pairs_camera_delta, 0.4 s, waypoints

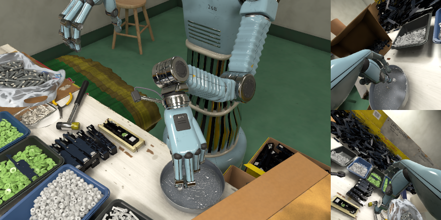R -167 -184 695, -1 76 64, -65 49 -58, 108, tips 16 23 126, 25 155 127, 7 155 127, -11 156 122, -28 156 103. L 34 153 691, -2 73 68, -25 -67 70, 15, tips 16 -73 126, 26 -104 128, 7 -105 127, -9 -63 72, -21 -60 63. Camera 626, 1 -76 -64

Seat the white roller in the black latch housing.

R: position x=+0 y=+0 z=+0 | L: position x=+8 y=+16 z=+2 rotation rx=-0.4 ry=-5.3 rz=-4.3 grip=-1 thumb thumb_x=+0 thumb_y=+0 thumb_z=+0 index index_x=-1 index_y=+0 index_z=-1 middle middle_x=+0 middle_y=+0 middle_z=+0 ring ring_x=+0 ring_y=+0 ring_z=+0 little little_x=+0 little_y=+0 little_z=+0
